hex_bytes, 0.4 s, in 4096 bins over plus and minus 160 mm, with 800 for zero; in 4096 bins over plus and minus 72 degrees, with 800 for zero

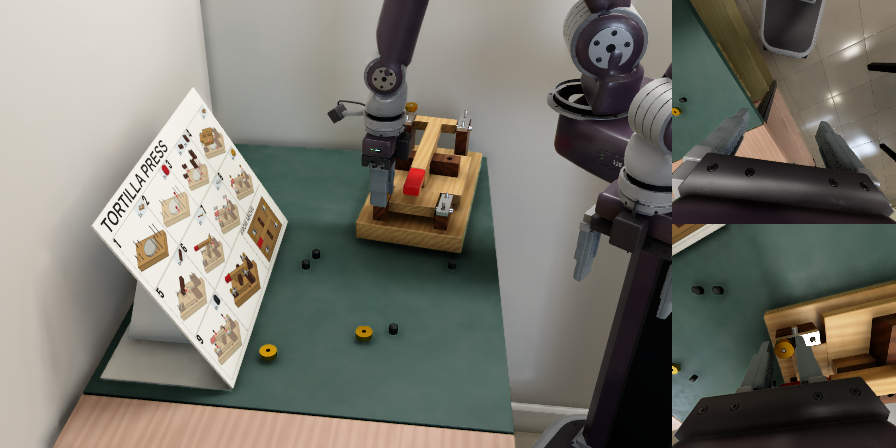R 75 651 1068, 0 100 0, 32 0 95, 32. L 342 545 676, 0 100 0, 73 0 -68, 94. Base. Camera 1602, 0 56 83, 100 1 0

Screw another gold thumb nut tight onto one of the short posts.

8007FD80E8008048ABFF3800800800800800800000800800800
